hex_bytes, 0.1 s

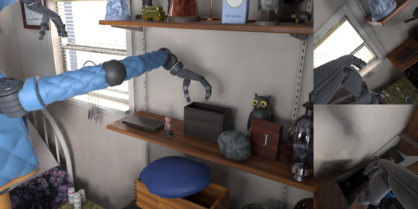R 164 388 1232, 18 97 -16, 96 -21 -17, 61, tips 17 8 124, 27 85 125, 6 86 124, -16 86 121. L -454 140 1373, 0 100 0, -59 0 -81, 96, tips 17 13 122, 29 -106 123, 6 -107 125, -18 -107 121. Camera 563, -1 32 95, 100 2 0

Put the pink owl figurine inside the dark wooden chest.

8127067D883883281C5B48008008008008008008008008008008008007FC7FF800800800800000800800800800800800800800800800800800
